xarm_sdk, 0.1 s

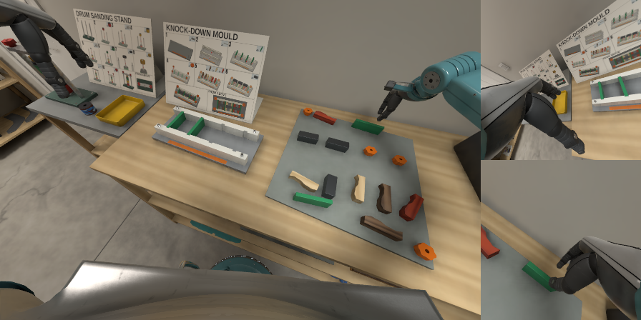R 660 -464 912, 0 0 -100, 91 -41 1, 13, tips 15 27 124, 15 67 126, 7 43 74. L 466 365 1121, 0 0 -100, -97 -25 0, 96, tips 15 12 123, 21 -106 124, 4 -106 125. Base. Camera 164 5 1291, 57 4 -82, 7 -100 0
right.set_servo_cartesian([659.6, -463.6, 912.2, 179.7, 0.1, 66.0])
right.set_gripper_position(113)
right.move_thumb(15.2, 27.3, 124.1)
right.move_index(15.4, 66.8, 125.6)
right.move_middle(6.7, 43.2, 73.9)
left.set_servo_cartesian([465.8, 365.1, 1121.5, -180.0, -0.1, -75.5])
left.set_gripper_position(850)
left.move_thumb(15.2, 12.0, 123.1)
left.move_index(21.2, -105.7, 124.2)
left.move_middle(4.1, -106.2, 125.3)
base.move(0.0, 0.0, 0.0)

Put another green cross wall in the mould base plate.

right.set_servo_cartesian([661.4, -460.1, 889.2, 179.7, 0.2, 66.0])
right.set_gripper_position(109)
right.move_thumb(15.3, 27.5, 124.1)
right.move_index(15.2, 66.4, 125.6)
right.move_middle(6.7, 43.1, 73.5)
left.set_servo_cartesian([466.0, 364.9, 1121.4, -180.0, -0.1, -75.5])
base.move(0.0, -0.1, 0.0)
